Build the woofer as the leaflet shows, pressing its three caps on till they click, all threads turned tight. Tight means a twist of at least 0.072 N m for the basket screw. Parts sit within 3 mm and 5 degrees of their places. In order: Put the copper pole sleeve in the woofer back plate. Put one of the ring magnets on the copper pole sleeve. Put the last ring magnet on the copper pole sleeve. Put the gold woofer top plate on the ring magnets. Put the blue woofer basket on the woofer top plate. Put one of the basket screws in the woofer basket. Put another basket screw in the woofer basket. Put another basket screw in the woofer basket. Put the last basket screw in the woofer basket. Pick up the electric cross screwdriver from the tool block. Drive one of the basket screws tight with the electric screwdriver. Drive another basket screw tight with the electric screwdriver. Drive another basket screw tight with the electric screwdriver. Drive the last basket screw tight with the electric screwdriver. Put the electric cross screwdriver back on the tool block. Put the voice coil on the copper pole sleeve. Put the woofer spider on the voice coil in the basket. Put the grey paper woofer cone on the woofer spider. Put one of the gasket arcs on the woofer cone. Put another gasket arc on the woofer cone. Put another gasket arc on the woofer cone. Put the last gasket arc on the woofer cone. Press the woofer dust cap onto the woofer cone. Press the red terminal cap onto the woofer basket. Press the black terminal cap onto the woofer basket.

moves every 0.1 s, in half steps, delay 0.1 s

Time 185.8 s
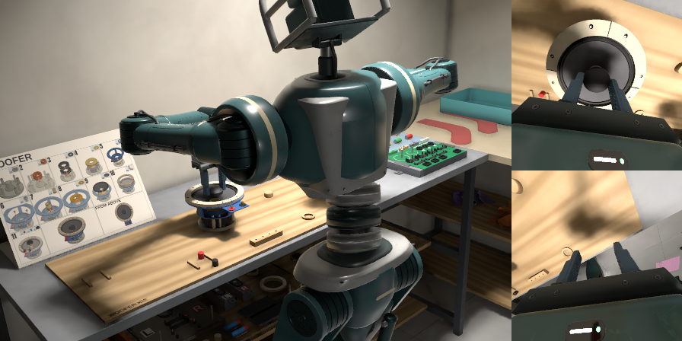C521 R551656677500600501593500537059e626593671 L461665649499600499576501565046e429598583

hold
L498510499
L498518499
L498520499
L500516500
L500516500
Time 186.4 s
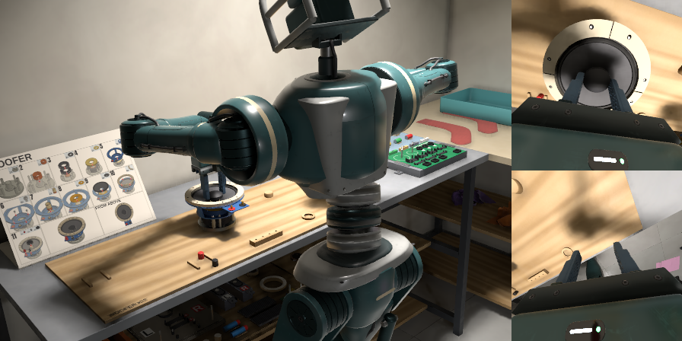C521 R551656677500600501593500537059e626593671 L460668649499600499576501565046e429600583

L500516500
L500516500
L501520498
L500520500
hold
hold
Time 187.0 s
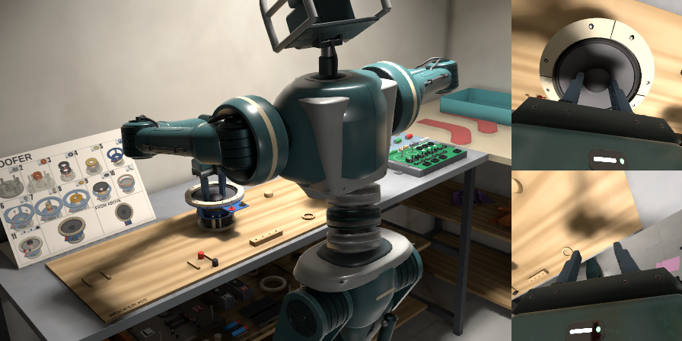C521 R551656676500600501593500537059e626593671 L460670649499600500576501565046e429601583

L501512498
L501504498501500498510
L500502500501500498508
hold
hold
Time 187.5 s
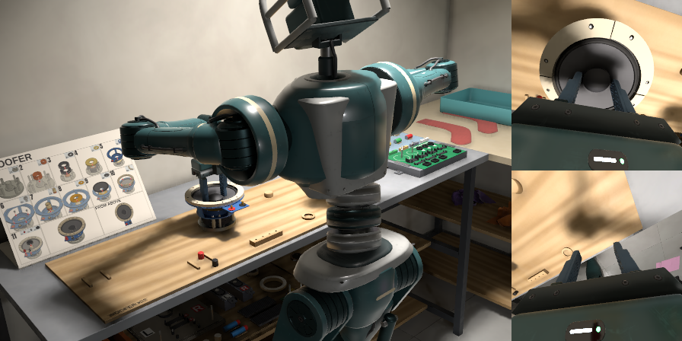C521 R551656677500600501593500537059e626593671 L460670649499600500576500565053e429601583

L501502498
L501490498
L499476497500500500474
L499456497
L498442488
L495448459500496500500
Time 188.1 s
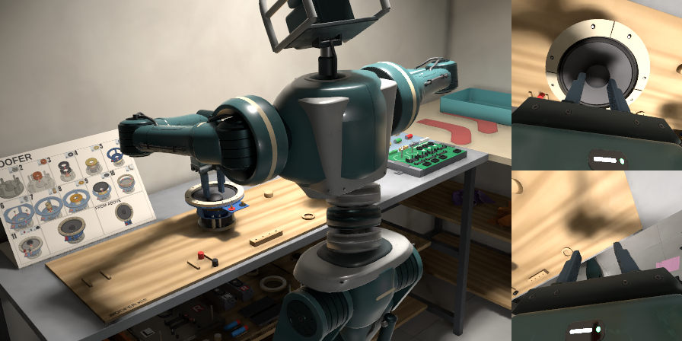C521 R551656677500600501593500537059e626593671 L460665648499600500576500565036e428599582

L490468429498490499500
L487492404498486499500
L486510391500484500500
L485526386500484500500
L484540388498484499500e470508404
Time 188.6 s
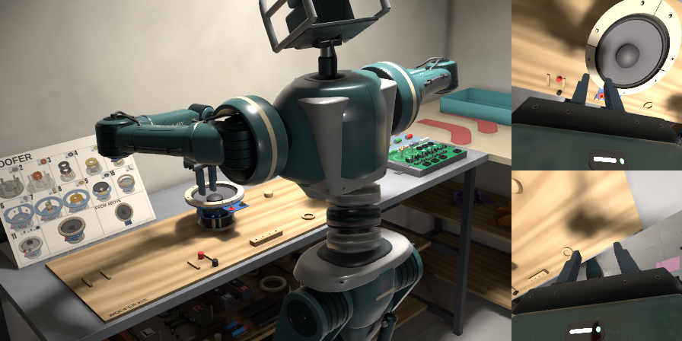C521 R551656677500600501593500537059e626593671 L458658628499600500570500572028e418595566

L485554393498484499500
L487560402498484499500
L492564423500488500500
L494566444500490500500
L496552468
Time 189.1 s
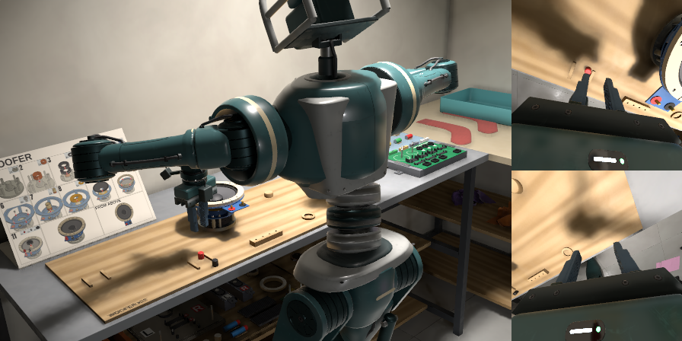C521 R551656677500600501593500537059e626593671 L455672601500600501559500581028e413600542

L498534488
L499516497
hold
hold
hold
L502508501
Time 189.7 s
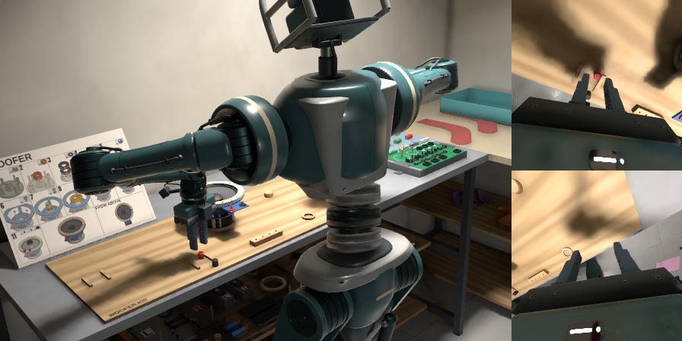C521 R551656677500600501593500537059e626593671 L454680597500600500557500582028e414604538

L502516501
L503528499
L503534499
L502528501
L501516503
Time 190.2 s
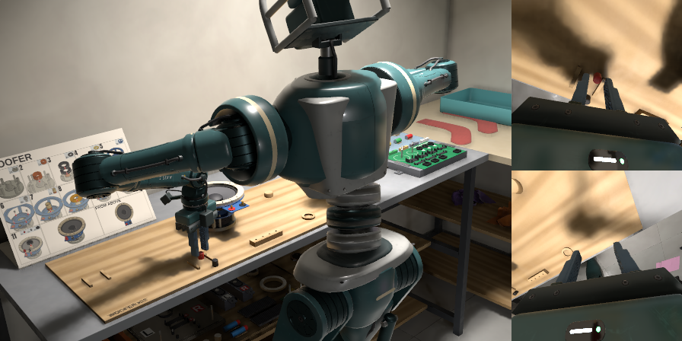C521 R551656677500600501593500537059e626593671 L455686597500600500557500582028e414606539

L500508500
hold
hold
L500504500498500499472
hold
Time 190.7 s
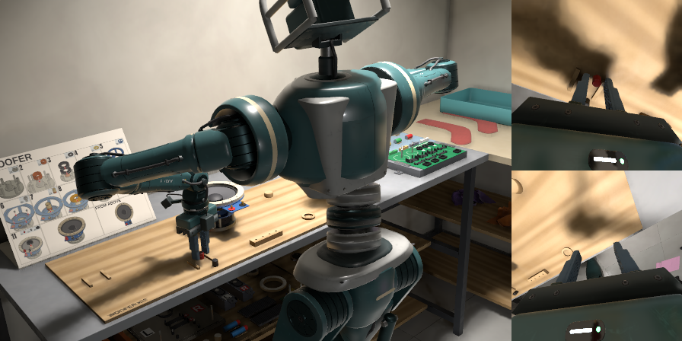C521 R551656677500600501593500537059e626593671 L455688597500600500557500582028e414607539

hold
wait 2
L499506497
hold
hold
L499492497
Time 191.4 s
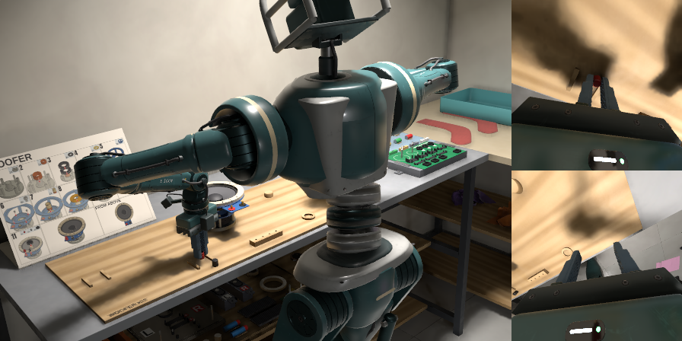C521 R551656677500600501593500537059e626593671 L455688597500600500557500582015e414607540

L502476501
L509448514500502500500
L519428529500508500500
L533418548500516500500e500462558
L545414565500520500500
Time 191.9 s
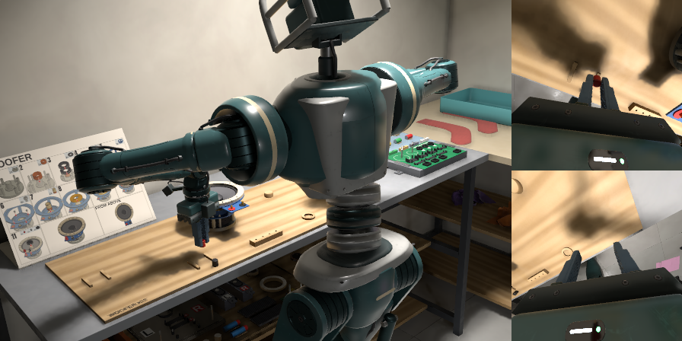C521 R551656677500600501593500537059e626593671 L457678600500600500559500581015e414603542

L552420575500522500500
L556432576500522500500
L553452571500518500500
L546474562500514500500
L531500540501508498500
